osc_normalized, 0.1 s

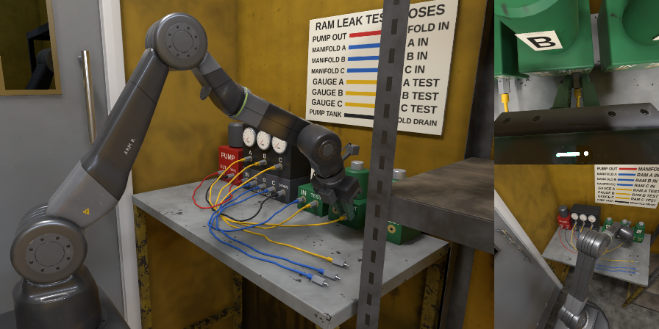R 702 -171 43, 52 1 -85, 3 -100 0, 15. Base. Camera -32 -711 376, 59 77 -23, 79 -61 0

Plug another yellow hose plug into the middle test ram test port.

[0.008, 0.000, 0.001, 0.010, 0.009, 0.000, 0.55, 0.000, 0.000, 0.000]
